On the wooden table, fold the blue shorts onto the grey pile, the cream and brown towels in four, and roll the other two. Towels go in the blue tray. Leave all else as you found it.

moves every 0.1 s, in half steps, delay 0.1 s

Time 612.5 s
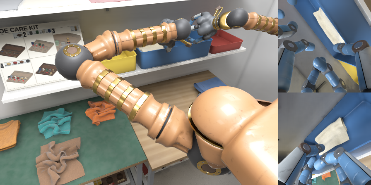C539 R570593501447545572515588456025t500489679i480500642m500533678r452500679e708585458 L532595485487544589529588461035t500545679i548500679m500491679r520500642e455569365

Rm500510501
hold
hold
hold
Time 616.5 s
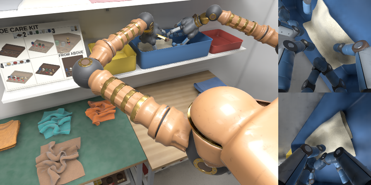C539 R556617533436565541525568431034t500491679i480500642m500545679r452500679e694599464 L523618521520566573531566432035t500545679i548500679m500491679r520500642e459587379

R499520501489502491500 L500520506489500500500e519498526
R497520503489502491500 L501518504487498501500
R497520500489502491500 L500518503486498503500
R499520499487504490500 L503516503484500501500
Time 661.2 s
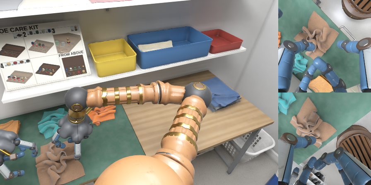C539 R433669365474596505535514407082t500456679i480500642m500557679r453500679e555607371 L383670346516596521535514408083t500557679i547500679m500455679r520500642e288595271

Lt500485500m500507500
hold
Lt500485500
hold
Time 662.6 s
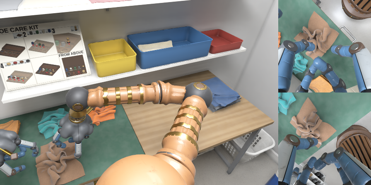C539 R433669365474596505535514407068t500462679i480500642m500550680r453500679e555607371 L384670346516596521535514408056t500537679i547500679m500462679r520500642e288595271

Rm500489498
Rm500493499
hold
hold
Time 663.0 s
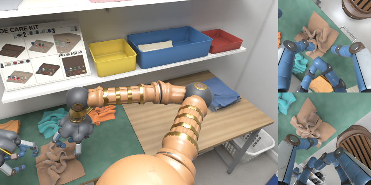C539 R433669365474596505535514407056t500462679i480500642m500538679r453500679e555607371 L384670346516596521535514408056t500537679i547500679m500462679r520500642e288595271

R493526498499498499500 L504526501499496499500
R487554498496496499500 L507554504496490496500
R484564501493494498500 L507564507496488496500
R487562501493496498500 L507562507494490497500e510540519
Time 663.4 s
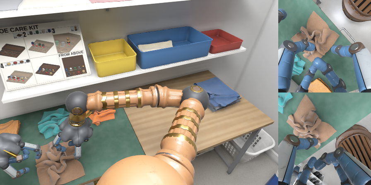C539 R431677365475597502537511408055t500463679i480500642m500537679r453500679e553611372 L385678347517597520540512409056t500537679i547500679m500462679r520500642e289600272

R487562498496496499500 L510560504494490497500e510536519
R487562498496494499500 L508560503497490497500e511542514
R486562500496494499500 L508560503497490497500e507544510
R486560500496496499500 L508558506496488496500e508540511
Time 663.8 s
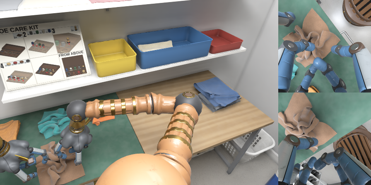C539 R428692366477597496541506409055t500463679i480500642m500537679r453500679e549619372 L387692349518597517547507412056t500537679i547500679m500462679r520500642e291609275

R486562500494496500500 L508562506494488497500
R486560500494496500500e477532500 L508560506496490499500
R487562498496496499500e476528501 L508560506497490497500
R487556498496496499500 L507556504496490496500
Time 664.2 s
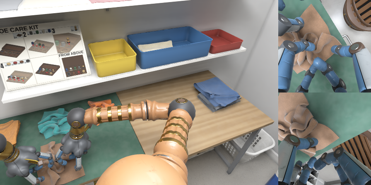C539 R425706366478597490545501410055t500463679i480500642m500537679r453500679e545627373 L388706351519597515555502416056t500537679i547500679m500462679r520500642e293618278

R493532498 L504534501
R499508499
R501498499501500501500 L501498496
hold
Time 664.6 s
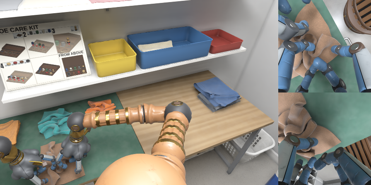C539 R423712366479597489546500411055t500463679i480500642m500537679r453500679e542631372 L389712351520597514558500418056t500537679i547500679m500462679r520500642e295624279

R501500499 L501500499
R499510499 L499512499501500499500
R499522499 L497522497503500497500
R499526499 L499526496503500497500
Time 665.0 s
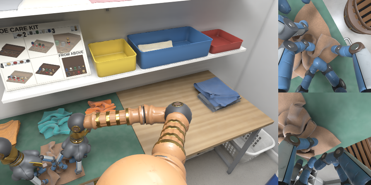C539 R423714366478597489546500411055t500463679i480500642m500537679r453500679e542632372 L389714351520597514558500418056t500537679i547500679m500462679r520500642e294625278

R499526499 L499526496503500497500
R500526497 L497526497504500496500
R500526497 L497526497504500496500e497520483
R500526500 L499526496503498497500e499518487
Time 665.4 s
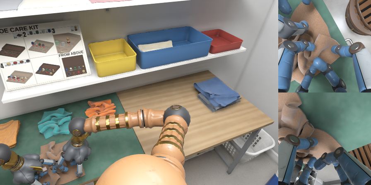C539 R423720366478597489546500411055t500463679i480500642m500537679r453500679e541636371 L388720351523596516558500418056t500537679i547500679m500462679r520500642e294630274

R500524500 L497524497503498497500e500516489
R500514497 L499514496
L500502497
L501498499
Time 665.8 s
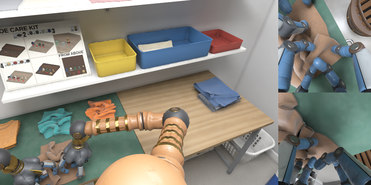C539 R423725366478597489546500411055t500463679i480500642m500537679r453500679e541638371 L388725350525595518558500419056t500537679i547500679m500462679r520500642e294633272

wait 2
R501500499 L501500499
R501502499 L501502499
R501502499
hold
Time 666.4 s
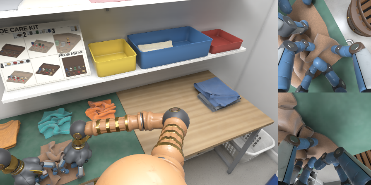C539 R423725366478597489546500411055t500463679i480500642m500537679r453500679e541638370 L388725351525595518558500419056t500537679i547500679m500462679r520500642e294634272

hold
R501500499 L500502497
R501502499
hold
L501500499
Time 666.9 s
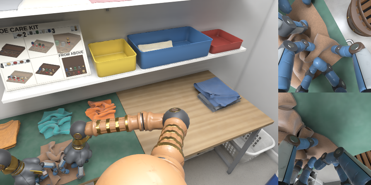C539 R423726366478597489546500411055t500463679i480500642m500537679r453500679e541639370 L388726350525595518558500419056t500537679i547500679m500462679r520500642e294634271

hold
hold
R500502497 L501500499
L501502499
hold
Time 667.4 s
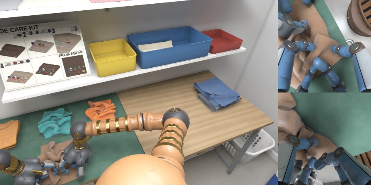C539 R423726366478597489546500411055t500463679i480500642m500537679r453500679e541639370 L388726350525595518558500419056t500537679i547500679m500462679r520500642e294634272

R501500499
hold
hold
R501502499 L501502499
R501504499 L501504499
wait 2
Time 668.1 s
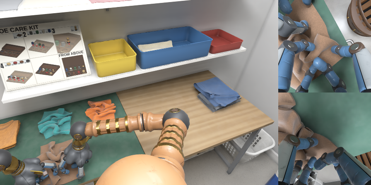C539 R423726366478597489546500411055t500462679i480500642m500537679r453500679e541639370 L388726350525595518558500419055t500537679i547500679m500462679r520500642e294634272

Lt500489501m500507501
hold
Lt500487499
L499506501500500500500t500490498m500507500
Lm500508500
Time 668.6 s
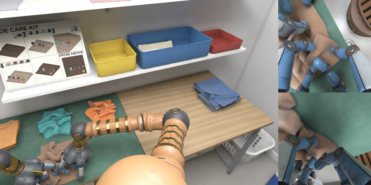C539 R423726366478597489546500411055t500462679i480500642m499537678r453500679e541639370 L388726350525595518558500419045t500530681i547500679m500465680r520500642e294634272

Lm499509499
Lm499510498
hold
hold
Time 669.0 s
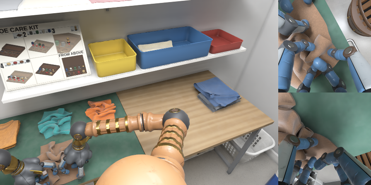C539 R423726366478597489546500411055t500463679i480500642m499537679r453500679e541639370 L388726351524595519558501419035t500524680i547500679m501470681r520500642e294634271

hold
Rt500510502m501493501
hold
Rt500513500
Rt500512497m501492500
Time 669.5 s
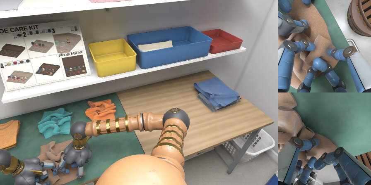C539 R423726366478597489546501411048t500466682i480500642m500534680r453500679e541639370 L388726351525595518558501419032t500523679i547500679m501472680r520500642e294634271

R501506496m500492500
Rm500491499
Rm500491498
hold
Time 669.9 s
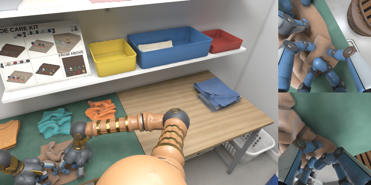C539 R423726365478597488546500411033t500477679i480500642m500530681r453500679e541639370 L388726351525595518558501419031t500523679i547500679m501473680r520500642e294634271

hold
Lt500489499m499507500
Lt500485496m499512496
Lt500483494m499513495
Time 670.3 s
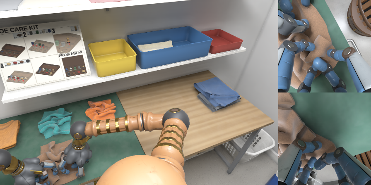C539 R423726365479597488546499411032t500477679i480500642m499529681r453500679e541639370 L388726351524595519558501419026t500518679i547500679m501473681r520500642e294634271

Lt500481491m499514494
Lt500485492m499512494
Lt500489494m499512495
hold
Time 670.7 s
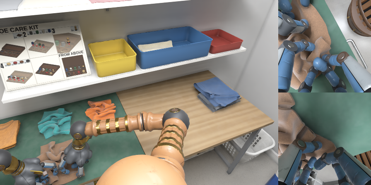C539 R423726365479597488546499411031t500477679i480500642m499528681r453500679e541639370 L388726351525595518558500419004t500503674i547500679m501480679r520500642e294634271

hold
Lm499513494
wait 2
Rt500511499m501493500
Rt500515496m501488496
Rt500516494m501487495
Rt500519491m501486494
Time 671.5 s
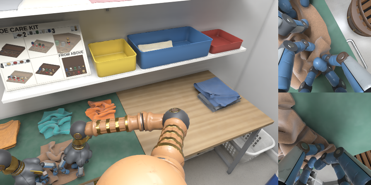C539 R423726366479597488546499411016t500488677i480500642m499524680r453500679e541639370 L388726351525595518558500419004t500503674i547500679m501480679r520500642e294634271

Rt500514493m501488495
Rm501488495
hold
hold
Rm501487494
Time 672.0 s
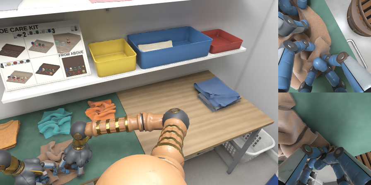C539 R423726366478597488546500411004t500496675i480500642m499520679r453500679e541639370 L388726351525595518558500419004t500503674i547500679m501480679r520500642e294634271

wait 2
R507476496500504500500 L501476496499510501500
R511452494500508500500 L500450494497520503500
R514440492501510501500 L501440496497522506500m499513494e495444527
R514440492500512500500 L503440494496522507500e498444530
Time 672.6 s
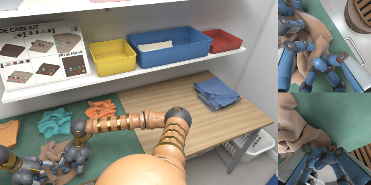C539 R424720365478597490542500409004t500496675i480500642m500519679r453500679e543637370 L388719350525596515550501413003t500503674i547500679m501480679r520500642e293630273

R514442495500512500500m500487494 L501440496497524506500e502446528
R513442493500510500500 L499442496496522504500m500514493e501446524
R511436494e507464507 L497436494497512503500
R510430496m500487493e506456509 L496430493
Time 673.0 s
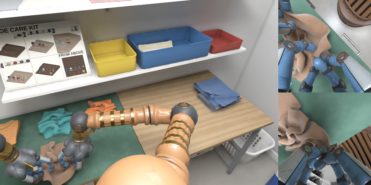C539 R428706364477597492535500406004t500495675i480500642m500519679r453500679e547631370 L388706349522597509536500407003t500503674i547500679m500481679r520500642e293617278

R510428496e507458507 L492428491
R510430496 L493430490
R510430499 L494430491
R511428497 L496428493
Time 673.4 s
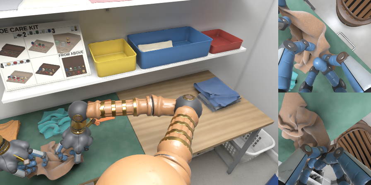C539 R430690364477597492535501406004t500495675i480500642m500519679r453500679e550622372 L386690347522597509535501406003t500503674i547500679m500481679r520500642e291607276

R511428497 L494428491
R509430497e500458506 L493430490e494458491
R509430497e501456504 L494430491e497456491
R510428496e503460503 L494428491e499462493
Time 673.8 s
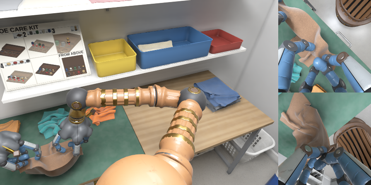C539 R432674364477597492535501406004t500495675i480500642m500519679r453500679e552613372 L384674346522597509535501406003t500503674i547500679m500481679r520500642e289598273

R510430493e503464503 L497430489e499468493
R509432492e500464503 L502434487e500466494
R507434490e499464501 L502434487e500462492
R506434489e499464501 L502434487e503478497
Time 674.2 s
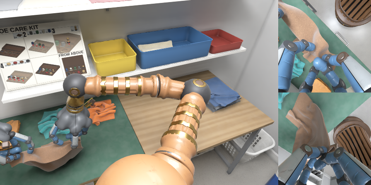C539 R434659362477597492535501406004t500495675i480500642m500519679r453500679e553604372 L384659344522597509535501406003t500503674i547500679m500481679r520500642e289589270

R506434489e497466500 L502434487e502468493
R507432490e497466500 L502434487
R509432489e499464499 L502432487
R507434487e496464499 L502432487
